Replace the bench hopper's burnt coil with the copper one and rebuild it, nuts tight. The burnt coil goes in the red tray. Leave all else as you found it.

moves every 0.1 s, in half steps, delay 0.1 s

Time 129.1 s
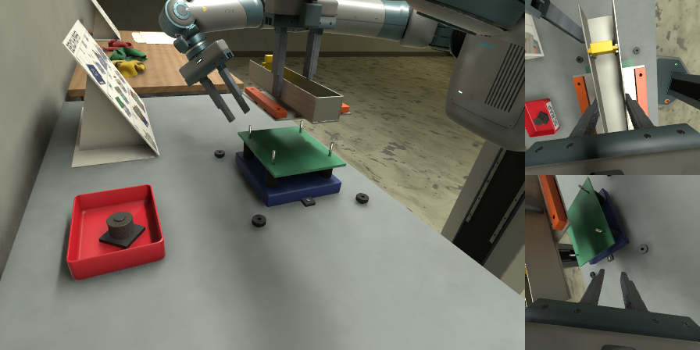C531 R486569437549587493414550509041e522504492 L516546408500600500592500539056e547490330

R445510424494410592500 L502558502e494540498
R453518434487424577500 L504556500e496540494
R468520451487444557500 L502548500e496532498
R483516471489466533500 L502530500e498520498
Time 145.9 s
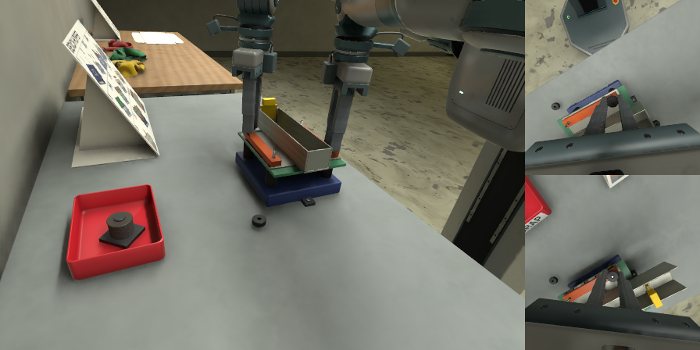C531 R496567413500600500546500589024e526480490 L540567396500600500483500401024e552494313

R502502500500654500500 L502500500500654500500
R502502500500650500500 L502500500500650500500
R502502500500616500500 L502500500500616500500
R502502500500568500510 L502500500500568500510
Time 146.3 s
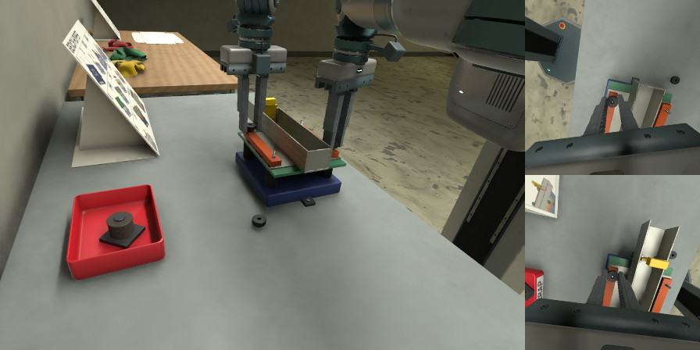C531 R496567413500600500596500527024e527476489 L540567396500600500416500446024e552497313

R502502500500494500509 L502500500500494500509e500498502
R502498500500428500500 L502500500500428500500e502490498
R502496500500380500500 L502496502500380500500
R502496502500358500500 L502496502500356500500
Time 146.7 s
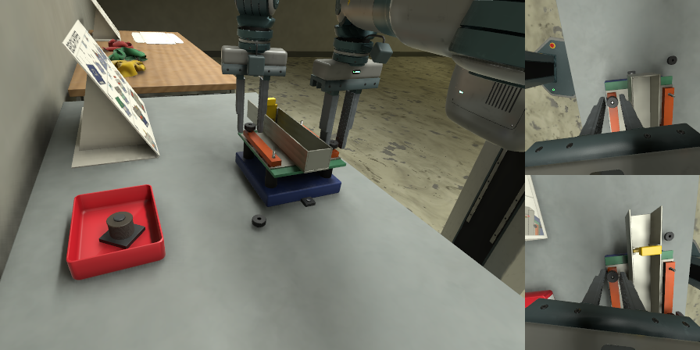C531 R496567413500600500596500530033e526477489 L540567396500600500417500444033e552496313

R502498500500350500500 L502498500500348500500e502486500
R502500502500346502500 L502500500500346500500
R502498500500346502500e492530504 L502498500500346500500
R502498500500346500500 L502498500500346500500
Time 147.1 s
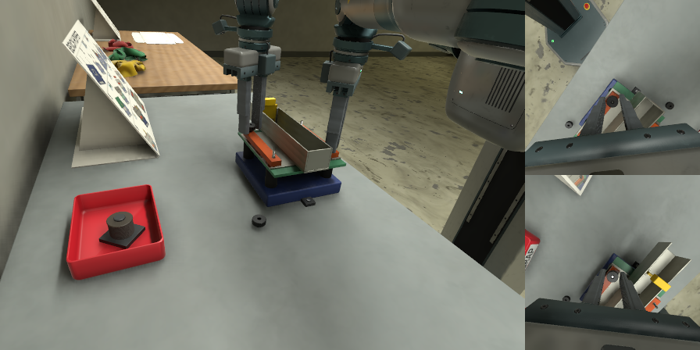C531 R496567413500600500544500590033e525482491 L540567396500600500485500401033e552494313

R502498500500346500500 L502498500500346500500e502482504
R502498500500346500500 L502498500500346500500
R502500500500344500500e494526500 L502498500500346502500
R502498500500344500500 L502498500500346500500e504478502
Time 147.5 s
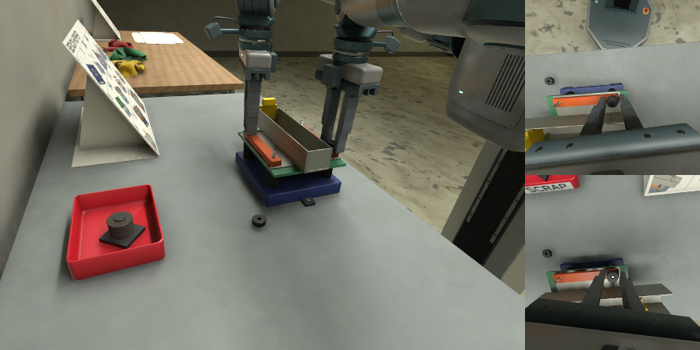C531 R496567413500600500463500593033e524486492 L540567396500600500563500423033e553490313

R502498500500344500500 L502500500500346500500
R502498500500346500500 L502498500500344500500
R502498500500346500500 L502498500500344500500e502478508
R502498500500346500500 L502498500500346500500
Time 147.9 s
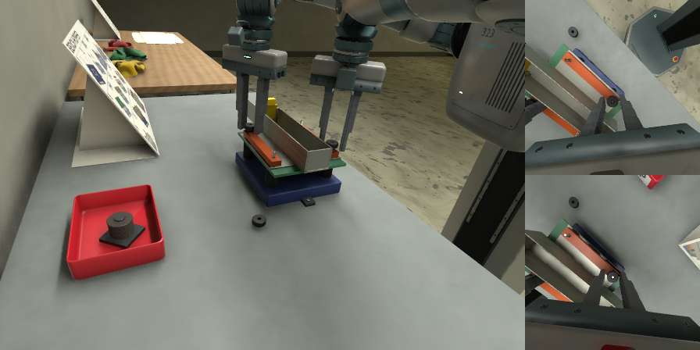C531 R496567413500600500406500533033e524489492 L540567396500600500600500496033e553487314

R502500502500346500500e496518498 L502498500500346500500
R502498500500346500500 L502498500500346500500
R502498500500344500500 L502498500500346500500e504474506
R502498500500344500500 L502498500500346500500
